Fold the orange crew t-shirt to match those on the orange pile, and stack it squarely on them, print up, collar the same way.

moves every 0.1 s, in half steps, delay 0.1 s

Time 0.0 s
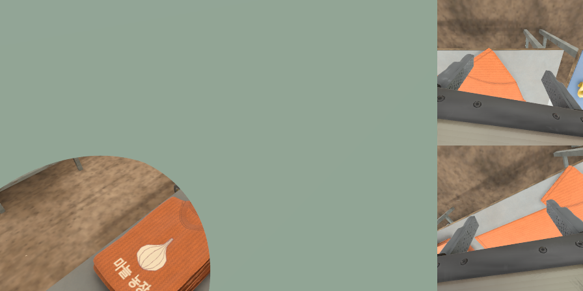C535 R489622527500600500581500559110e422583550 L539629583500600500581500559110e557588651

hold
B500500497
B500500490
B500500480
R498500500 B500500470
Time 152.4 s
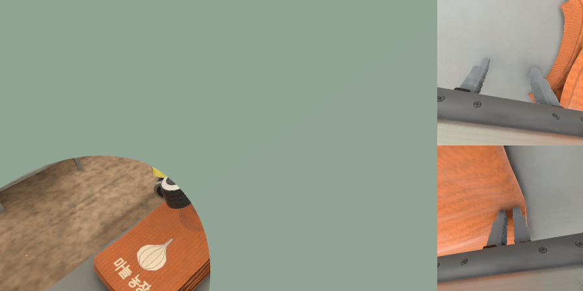C535 R502689457474593524434501425011e461640398 L562685534511599513435517426064e544619597

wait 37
R500500498500500500540 L498496500500500500496
R502480499499500498540 L490478500498500501500
R507458497495500497528 L482460498493500504500
R514448501491498496500 L474458498490500508500
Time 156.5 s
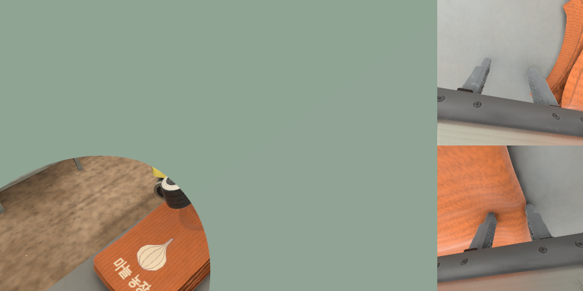C535 R502686457474594523434501425051e461639398 L561681534510599512435515426060e543618599

R523450506491498494500 L468466497489500510500
R535462510491500494500e541452508 L466478496492500508500e490488516
R545472517489500495500 L466490496492500506500
R560478525489500495500 L466496496492500506500
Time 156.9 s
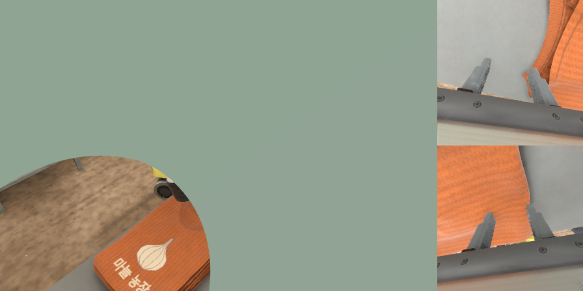C535 R509676459478596516434498425051e471629400 L554675533504600504434506425060e541616602

R570482533490500498500 L464496496492500506500
R577484539491498496500 L465498494494500507500
R582486542489498495500 L465498494494500507500
R584490545489500495500e582450561 L465498494494500507500
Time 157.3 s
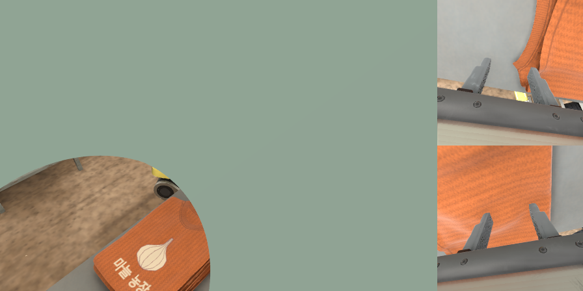C535 R524672466481598508435493424060e490616409 L546674532499600499434499425060e541616604

R585492547489500493500 L466498494493500504500
R584494547489500493500 L468500495492500506500
R579496548489500495500 L470500495492500506500
R571500546491498496500 L473500494492500506500
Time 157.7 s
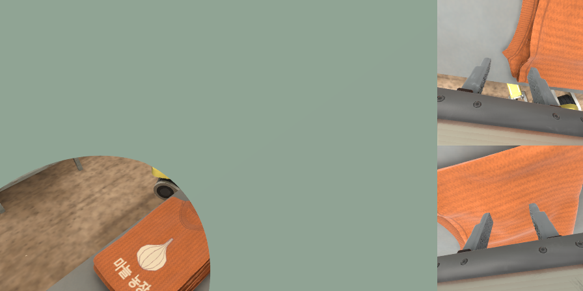C535 R543670476484599499435488425060e507609424 L539674531495600494434492425060e540617606

R566506544490498498500 L475502494494500507500
R564512542490500498500 L475506494494500507500
R564518542490500498500 L476510496492500506500
R562526541490498498500 L478512497492500506500
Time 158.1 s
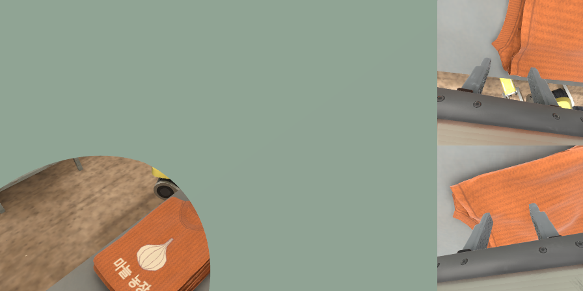C535 R558672486485598491435484426060e519609440 L533675529490599489435485425060e540619608

R561530539490498500500 L481514495493500504500
R550526532492500500500 L486514497495500505500
R534520522494500499500 L490510498
R518510510 L494504499498500501500
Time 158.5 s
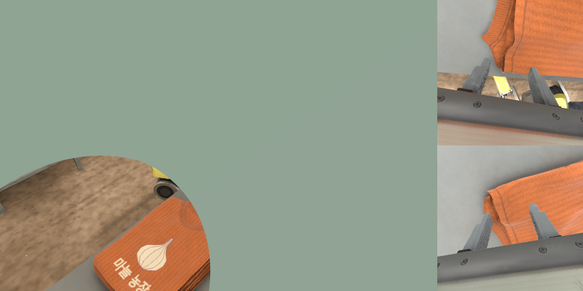C535 R570678494485598484436478426060e527613453 L529678529486598484436479426060e541621609

R505504503
hold
hold
R500506502500500498500 L500510502502500499500
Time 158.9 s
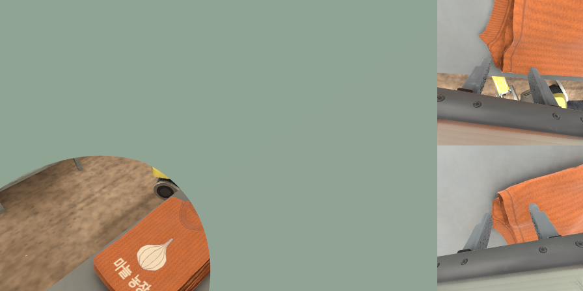C535 R571679495485598484436478427060e528614454 L529678529486598484436479426060e541621610

R501514504503500497500 L501520506505500497500
R501524504505500495500 L501528506505500497500
R501530504506500493500 L501532506505500497500
R499534504505500495500 L501534504505500497500e504500493
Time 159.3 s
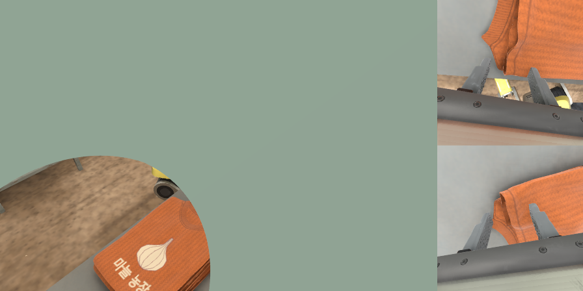C535 R571682496488598486435482426060e528615452 L529683530488598486436482426060e541623609

R500532502 L501534502503500497500e504502491
R500526500 L500526500
R501520502 L500518502
R500510502 L500510502
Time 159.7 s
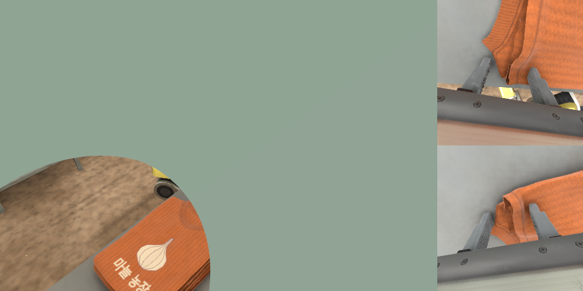C535 R571689496490599488435484426060e529618452 L529689530490599488435484425060e542624608

R500504500
hold
L500504500502500500500
hold
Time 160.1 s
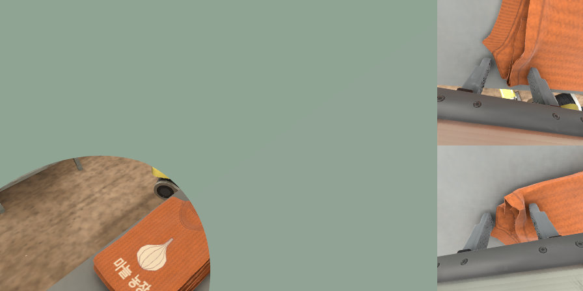C535 R571689496490599488435485426059e529618452 L529689530490599489435485425060e542624607

hold
R500504500500498500500
R499504498500498502493 L499502498498500501493
R494502492495500505500 L494502492495500505500
R494502492495500505494 L494502492495500505493
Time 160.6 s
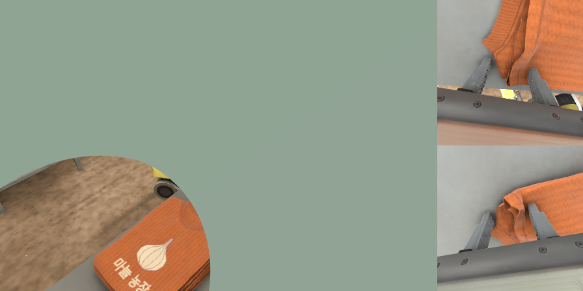C535 R571689496490599488436484425053e529618452 L528689530489599488435484425054e542624608

hold
hold
hold
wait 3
R494502492493500504493 L496502493495500505493
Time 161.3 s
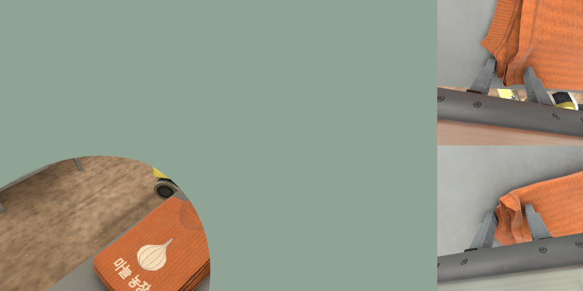C535 R571689496488598486436482425047e529618452 L528689529488598486436482426046e542625608

R491502487490500508500 L492502490490500508500
R494502492492500506494 L494502492492500506495
hold
hold
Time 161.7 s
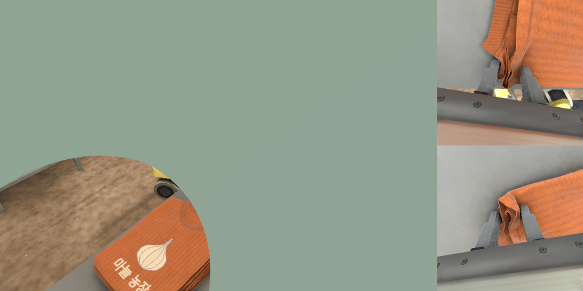C535 R569689494485597481436476427034e529618454 L527689528484597482436476427034e542627609

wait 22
R495502495492500506493 L495502495492500506493
R492502490487500511500 L492502490487500511500
R496502493492500508496 L495502495490500508496
hold
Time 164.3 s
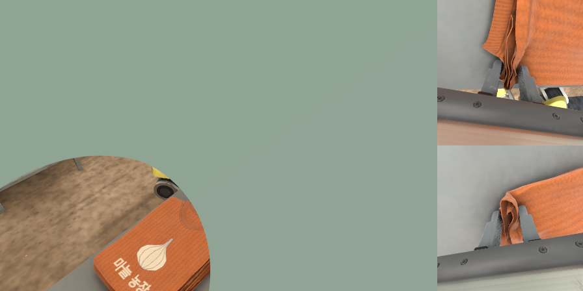C535 R568689493480595476438469428024e530619457 L526689527479595477438469428023e542629612

L499504498500500502497
L500504498500500502490
L500502500500500500500
L500504502500500500508
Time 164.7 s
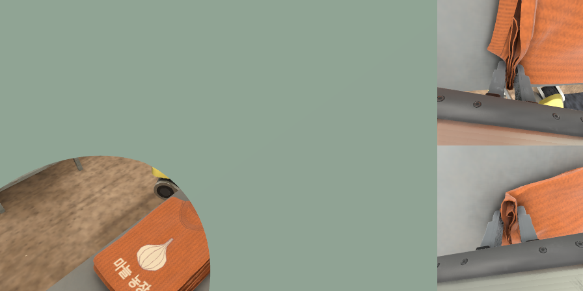C535 R568689493479595476438468428024e530619457 L526689527478594475438467429015e542630612

hold
hold
L500504500
hold
hold
